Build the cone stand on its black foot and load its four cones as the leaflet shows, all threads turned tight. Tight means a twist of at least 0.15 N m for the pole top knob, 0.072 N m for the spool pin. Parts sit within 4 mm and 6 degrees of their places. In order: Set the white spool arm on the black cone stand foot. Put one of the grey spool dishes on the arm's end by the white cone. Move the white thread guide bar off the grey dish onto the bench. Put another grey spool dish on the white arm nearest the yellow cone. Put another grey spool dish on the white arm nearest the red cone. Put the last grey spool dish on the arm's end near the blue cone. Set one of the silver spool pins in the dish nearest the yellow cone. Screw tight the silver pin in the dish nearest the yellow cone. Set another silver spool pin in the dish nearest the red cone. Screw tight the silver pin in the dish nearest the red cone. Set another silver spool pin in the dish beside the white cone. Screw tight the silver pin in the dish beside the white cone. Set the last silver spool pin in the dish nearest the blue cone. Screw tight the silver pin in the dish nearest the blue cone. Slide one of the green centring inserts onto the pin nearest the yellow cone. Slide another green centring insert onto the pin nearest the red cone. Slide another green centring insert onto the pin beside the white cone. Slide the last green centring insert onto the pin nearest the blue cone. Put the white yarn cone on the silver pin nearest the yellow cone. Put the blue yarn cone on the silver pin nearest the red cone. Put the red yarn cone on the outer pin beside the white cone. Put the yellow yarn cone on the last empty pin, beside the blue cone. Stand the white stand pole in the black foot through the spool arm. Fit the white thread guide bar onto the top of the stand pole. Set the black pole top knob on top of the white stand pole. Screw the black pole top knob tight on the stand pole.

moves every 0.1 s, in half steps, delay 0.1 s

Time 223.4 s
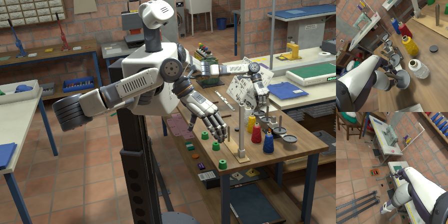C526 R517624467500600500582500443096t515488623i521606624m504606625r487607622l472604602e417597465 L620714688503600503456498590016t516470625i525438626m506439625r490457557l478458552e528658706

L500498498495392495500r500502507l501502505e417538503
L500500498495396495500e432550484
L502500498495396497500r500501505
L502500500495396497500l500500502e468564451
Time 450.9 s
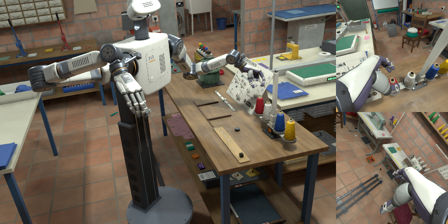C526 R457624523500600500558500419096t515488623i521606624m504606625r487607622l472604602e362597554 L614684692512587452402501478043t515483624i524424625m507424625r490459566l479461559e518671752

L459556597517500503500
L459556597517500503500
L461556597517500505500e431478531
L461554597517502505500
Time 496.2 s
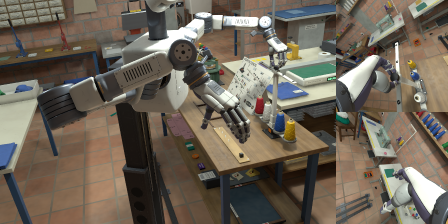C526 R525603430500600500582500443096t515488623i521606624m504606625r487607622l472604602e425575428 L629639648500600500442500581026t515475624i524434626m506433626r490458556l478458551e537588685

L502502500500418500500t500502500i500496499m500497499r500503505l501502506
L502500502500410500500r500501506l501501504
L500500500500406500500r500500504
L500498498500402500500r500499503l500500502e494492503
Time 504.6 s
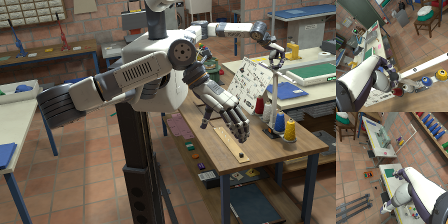C526 R525603431500600500582500443096t515488623i521606624m504606625r487607622l472604602e425575428 L629640649499600499401499486021t517471624i523435625m506436625r490460562l479460556e532600686

L502500500500602500500t499484495r500500497l500500498
L500500500500604500500m500508497l500500498
L498502500500602500500r500499497l500499498
L500502502500594498500l500499498
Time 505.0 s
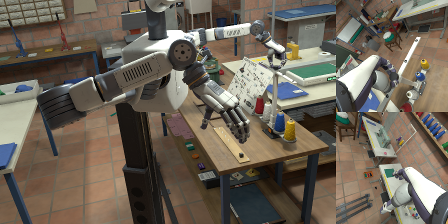C526 R525603430500600500582500443096t515488623i521606624m504606625r487607622l472604602e425575428 L629640648499600500415500552020t517471624i523436625m506436625r490460559l479460553e533598686

L499500504500586500500e551370480
L500500502500564500500
L501500496500536500500t498485496r499499499l500499499
hold
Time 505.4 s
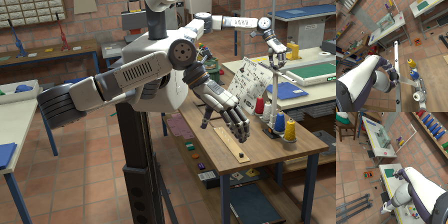C526 R525603430500600500582500443096t515488623i521606624m504606625r487607622l472604602e425575428 L629641649500600500449500586020t517471624i523436625m506436625r491459557l479459552e540581683

hold
hold
hold
hold
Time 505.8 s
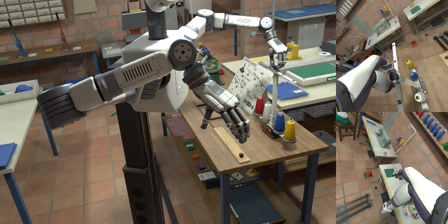C526 R525603430500600500582500443096t515488623i521606624m504606625r487607622l472604602e425575428 L629640649500600500453500588020t516471624i523436625m506436625r490458556l478458551e542579682

L500500500t497484495r500499500
hold
hold
hold
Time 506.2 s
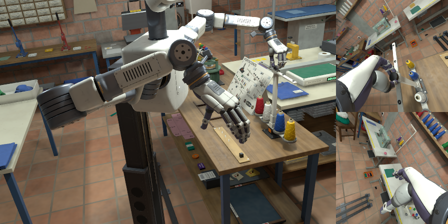C526 R525603430500600500582500443096t515488623i521606624m504606625r487607622l472604602e425575428 L629640649500600500453500588020t515471624i523436625m506436625r490458556l478458551e542579682

L500500500500496500500t500492498i500503499m500505498
L500500500500492500500t501500500i499500500m500501500
L498500500500484500500t500502500i500498500m500498500
L498500502500474500500t500504500i500496500m500496500
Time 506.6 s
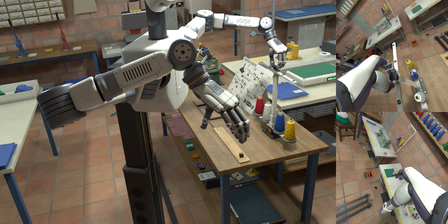C526 R525603430500600500582500443096t515488623i521606624m504606625r487607622l472604602e425575428 L629640649500600500450500587022t515473624i523435625m506435625r490457556l478458551e540581683

L498502500500454500500t500505500i500494500m500494500r500501502l500501501
L500502500500436500500i500495500m500494500r500501504l501503503e458608516
L502500498500422500500t500502500l501502505
L501498504500412500500m501499500r500501506
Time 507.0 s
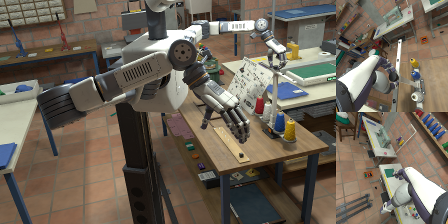C526 R525603430500600500582500443096t515488623i521606624m504606625r487607622l472604602e425575428 L629641648500600500429500571032t515477624i523430625m506429625r490458558l478460552e535595686

L502498500500404500500l500500502
L502498500500398500500m500501500r500501505l500499503
L502500500502398500500m500501500r500500502
L500500500502398500500r500500502l500500503
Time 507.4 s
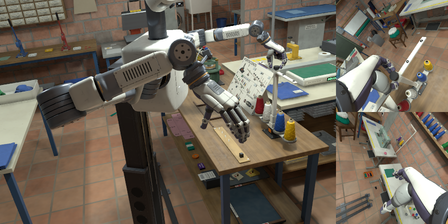C526 R525603430500600500582500443096t515488623i521606624m504606625r487607622l472604602e425575428 L629640649500600499400500507034t515478624i523429625m506429625r490460565l478460557e531601686

L502500500500396500500
L502500500500392500500e573348468
L502500502500388500500
L502500498500398500500
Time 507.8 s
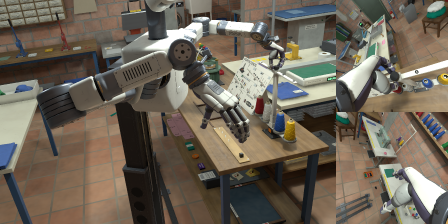C526 R525603431500600500582500443096t515488623i521606624m504606625r487607622l472604602e425575428 L629640649500600500414500449033t515478624i523429625m506429625r490460566l478461559e539584684

L502498498500434500500
hold
hold
hold
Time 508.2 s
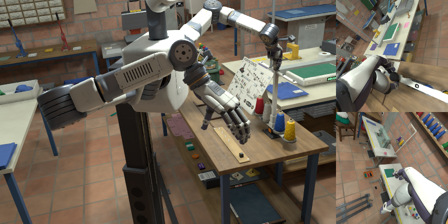C526 R525603430500600500582500443096t515488623i521606624m504606625r487607622l472604602e425575428 L629640648500600500447500415033t515478624i523429625m506429625r490460566l478461559e551568675

L498500502500500500500
hold
Lt500495500i500505500m500505500
L502500498500504500500
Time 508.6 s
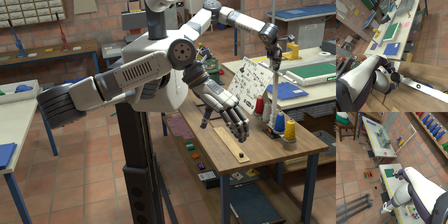C526 R525603431500600500582500443096t515488623i521606624m504606625r487607622l472604602e425575428 L629640649500600500447500415033t515478624i523429625m506429625r490460566l478461559e551568675

L500500500500506500500t500495500m500505500
L498500502500508500500t500496500i500505500m500505500
L498500502500510500500t500501500i500505500m500505500
L500500500500510500500t500501500i501500500m500505500
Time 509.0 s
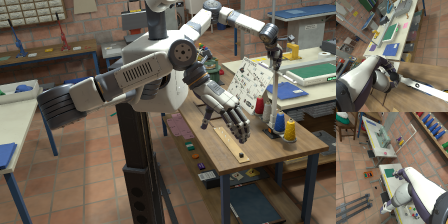C526 R525603430500600500582500443096t515488623i521606624m504606625r487607622l472604602e425575428 L629640649500600500443500418023t515473625i523434626m506435626r490460566l478461559e549569676

L502502498500512500500t500494498i500502499m500501499
L502502498500518500500t501485496i499503498m500502498r500500497l501500498
L500500500500534500500t501483496i499506499m500503498
L498500502498564500500t500488497r500500497l501499497
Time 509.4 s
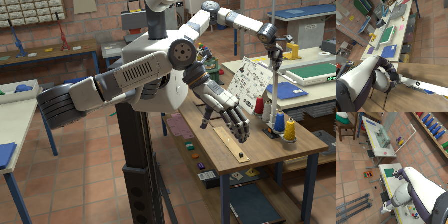C526 R525603430500600500582500443096t515488623i521606624m504606625r487607622l472604602e425575428 L629641648500600500435500424021t516472624i524435625m506436625r490460564l479461558e546572678

L498500502498590500500i499507498m500505498r500500497
L498500502498602500500l501500498e423656543
L500502500500604498500t500487496i499508497m499507497r500500497l500500498
L500500502502604498500t500485496i499509498r500500497l500500498e457586508
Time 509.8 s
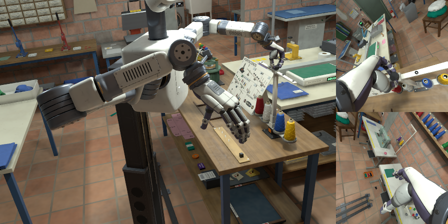C526 R525603431500600500582500443096t515488623i521606624m504606625r487607622l472604602e425575428 L629640649499600499404499472020t516471624i524435625m507436625r490460561l479460555e533597686

L502500498502604498500t500484496i499509498l500500498
L500500500502604500500r500499497l500499498
L500500500500604500500l500499498
L498502502500602500500
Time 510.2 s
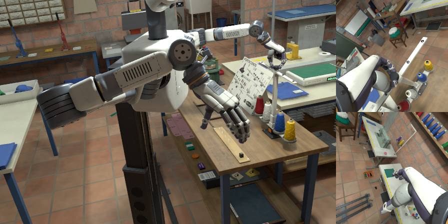C526 R525603430500600500582500443096t515488623i521606624m504606625r487607622l472604602e425575428 L629641648500600500408500540020t515471624i524435625m506437625r490459558l479459553e532600686

L498502502500596500500
L500500502500586500500r499499499l500499499e557380477
L502500500500558498500
hold
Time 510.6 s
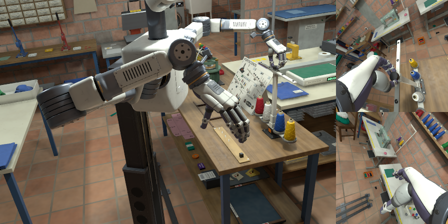C526 R525603431500600500582500443096t515488623i521606624m504606625r487607622l472604602e425575429 L629640649500600500448500585020t515471624i524435625m506437625r490458557l478458551e541581683

hold
hold
hold
hold
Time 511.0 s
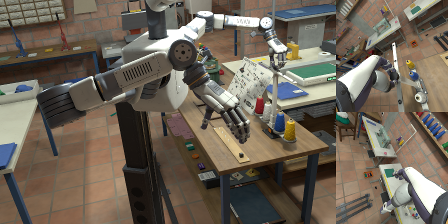C526 R525603430500600500582500443096t515488623i521606624m504606625r487607622l472604602e425575429 L629641649500600499453501588020t515471624i524435625m506437625r490458556l478458551e541581683

hold
L500500498500496500500t500490497i499506498m500504498r500499500
L500500500500492500500t500498500i500501500m500501500r500499500
L498500502500484500500t500502500i500498500m500499500r500501500
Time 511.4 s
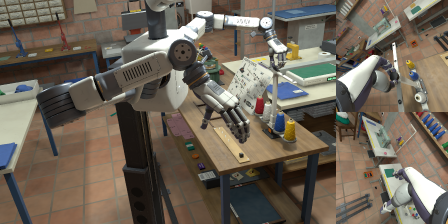C526 R525603430500600500582500443096t515488623i521606624m504606625r487607622l472604602e425575429 L629641649500600500452500588020t515471624i524435625m506436625r490458556l478458551e541581683

L498500502500474502500t500503500i500496500m500497500r500501500
L498502500500452502500t501505500i500494500m500494500r500501501l500500501
L500500498500430500500t501505500m500494500r500501504l501502503e460606514
L502500498502414498500i500498500l501503504
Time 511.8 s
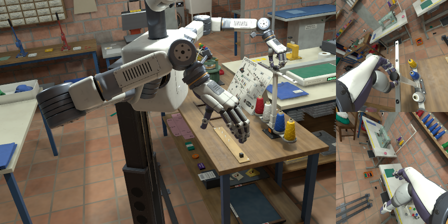C526 R525603430500600500582500443096t515488623i521606624m504606625r487607622l472604602e425575429 L629641649499600500433499574029t515475624i524430625m506432625r490459557l478458551e534594686

L502498500502406500500t500501500r500501507l500501503
L500498502502400500500l500501502
L502498500500398500500m501500500r500500504l500500502
L502500500500396500500r500500502
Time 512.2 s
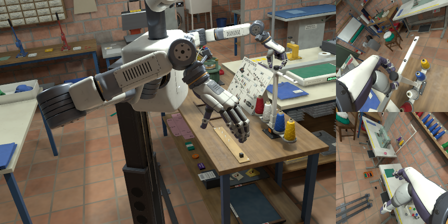C526 R525603431500600500582500443096t515488623i521606624m504606625r487607622l472604602e425575429 L629641649499600500404499528033t515477624i524429625m506429625r490460563l478460555e530603686

L502500500500398500500r500500502l500500502
L502500502500398500500
L500500502500396500500l501500502
L500500502500390500500
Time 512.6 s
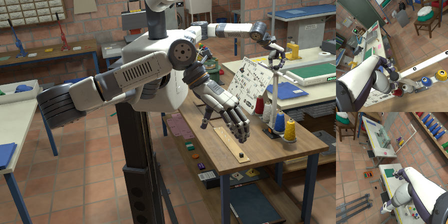C526 R525603431500600500582500443096t515488623i521606624m504606625r487607622l472604602e425575428 L629641649500600500408499461033t515477624i524429625m507429625r490460566l478460557e536589685

L502500498500404500500
L503498495500444500500l500500501
L502500498500480500500
hold
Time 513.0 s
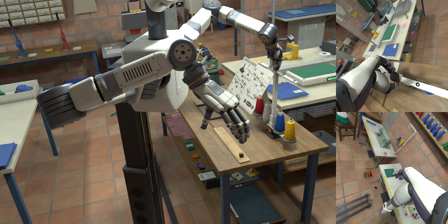C526 R525603430500600500582500443096t515488623i521606624m504606625r487607622l472604602e425575428 L629640648500600500446500416033t515477624i524429625m507429625r490460566l479460559e551566674

L497500505500500500500
Lt500495500i500505500m500505500
L502500498500502500500
L504500497500506500500t500495500i500505500m500505500
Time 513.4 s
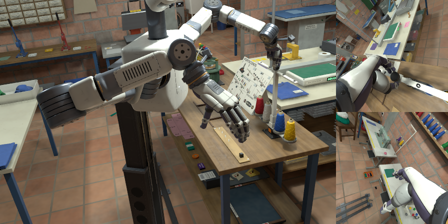C526 R525603431500600500582500443096t515488623i521606624m504606625r487607622l472604602e425575429 L629640649500600500447500415029t515475624i524431626m507431625r490460566l478460559e551566674

L502500498500510500500t500495500i500506500m500505500
L500500500500510500500t500501500i500501500m500505500
L498500500500508500500t500501500m500505500
L500500502500508500500t500493498i499504499m500501499r500500499
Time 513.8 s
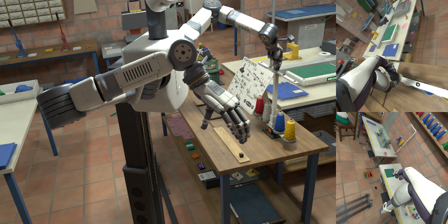C526 R525603430500600500582500443096t515488623i521606624m504606625r487607622l472604602e425575428 L629640648500600500442500419023t515474625i524435626m507436626r490460566l478460559e550567675

L500500500500516500500t501484496i499507498m499503498r500500497l501500498
L502500500500528500500t501487497i499506499m499501499e476532523
L500500500498554500500t500488497i499506498m500504498r500500497l501500497
L498500502498580500500t500487497i499507498m500505498r500500497
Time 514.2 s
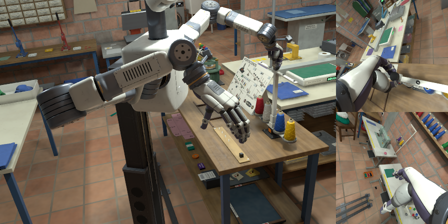C526 R525603430500600500582500443096t515488623i521606624m504606625r487607622l472604602e425575428 L629640648500600500431500427021t515472624i524435626m506436625r490460564l479460558e545573680

L498500500500596500500i499508498r500500497l500500498
L500500500500600498500t500486496i499508498m500505498r500500497l500500498e434656529
L502500500500600498500t501485496i499509498m500506498r500500497l500500498
L500502502500602500500l500499498
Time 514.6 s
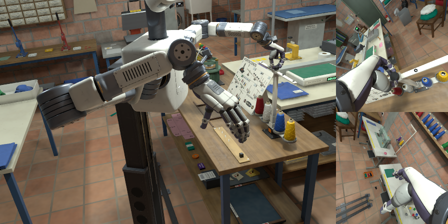C526 R525602431500600500582500443096t515488623i521606624m504606625r487607622l472604602e425575428 L629640648500600499402500481020t515471624i524435626m506436625r490460560l479460555e532600686

L500500498502604500500t501483495i498510497m500507498r500499497l500499498
L500500498502604500500l500499498
L500502500500602500500l500499498e522444500
L498502500500596500500r500499499
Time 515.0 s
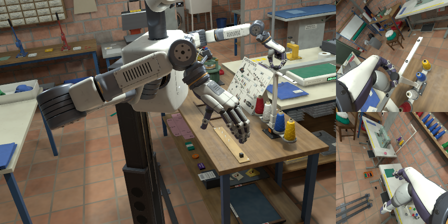C526 R525603430500600500582500443096t515488623i521606624m504606625r487607622l472604602e425575428 L629640648499600500412500548020t515471624i524436626m506437625r490459557l478459552e533600686

L498502502500588500500e548366485
L498500502500574500500
L502500498500546500500r500499499
hold
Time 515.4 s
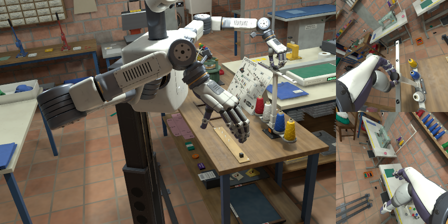C526 R525603430500600500582500443096t515488623i521606624m504606625r487607622l472604602e425576428 L629640649500600500450500587020t515471624i524436626m506437625r490459557l478459551e541579682

hold
hold
hold
hold
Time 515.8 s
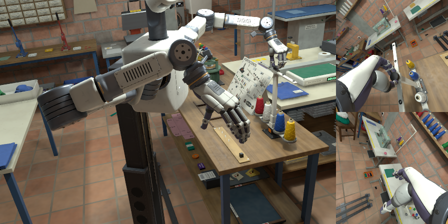C526 R525603431500600500582500443096t515488623i521606624m504606625r487607622l472604602e425576428 L629640649500600500453500588020t515471624i524436626m506437625r490458556l478459551e542579682

L500500498500500500500
Lt500487496i499507498m500505498r500499500
L500500500500496500500t500495499i500502499m500502499
L500500502500492500500t500501500i500499500m500499500r500501500
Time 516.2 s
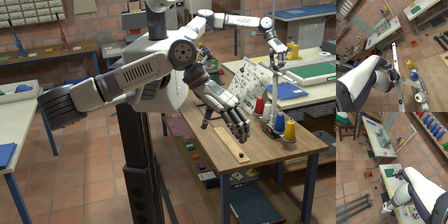C526 R525603430500600500582500443096t515488623i521606624m504606625r487607622l472604602e425576428 L629640648500600500453500588020t515471624i524436626m506437625r490458556l478459551e541579682

L500500502500484500500t500503500i500497500m500497500r500501500
L498500502500474500500t500505500i500495500m500495500
L498502498500456502500t500506500i500494500m500493500r500500503l500501501
L500502498500440502500t500503500i500496500r500501504l501502505e462608515
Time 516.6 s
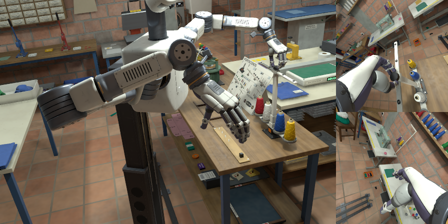C526 R525603430500600500582500443096t515488623i521606624m504606625r487607622l472604602e425576428 L629640649500600500444500583026t515475625i524433626m506434625r490458556l478459551e539583684

L502500498500428500500r500501507l500501504e465600509
L501498504502418500500l500501503
L500500502502408500500m500500501r500500504l500500502
L502498500500400500500
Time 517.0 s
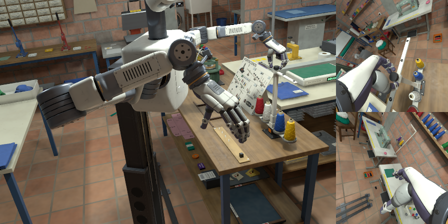C526 R525603431500600500582500443096t515488623i521606624m504606625r487607622l472604602e425575428 L629641649499600500410499544034t515478625i524429626m506428625r491460563l478460556e531603686

L502500498500398500500m500501500r499500502l501500502
L500500500500398500500
L502500500502398500500l500500502
L502500502502396500500r500500501e566354473
